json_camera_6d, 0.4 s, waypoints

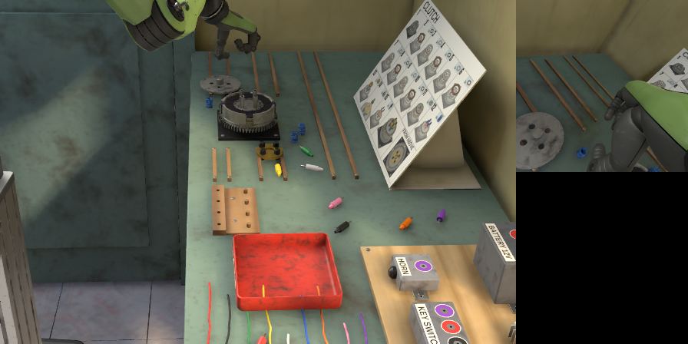R -48 -274 1763, 1 81 59, 88 -28 38, 25, tips 16 18 106, 16 73 108, 6 44 74, -10 40 66. Base. Camera 814, 3 -85 -53
{"arm": {"position": [-0.048, -0.274, 1.763], "rotation": [-0.474, -0.514, 0.715, 0.880, -0.283, 0.381], "gripper": 0.025, "thumb": [0.016, 0.018, 0.106], "index": [0.016, 0.073, 0.108], "middle": [0.006, 0.044, 0.074], "ring": [-0.010, 0.040, 0.066]}, "base": [0.000, 0.000, 0.000]}

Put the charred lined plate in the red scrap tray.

{"arm": {"position": [0.002, -0.239, 1.691], "rotation": [-0.245, -0.504, 0.828, 0.968, -0.179, 0.177], "gripper": 0.014, "thumb": [0.017, 0.027, 0.105], "index": [0.018, 0.065, 0.105], "middle": [0.006, 0.044, 0.071], "ring": [-0.010, 0.040, 0.062]}, "base": [0.000, 0.000, 0.000]}
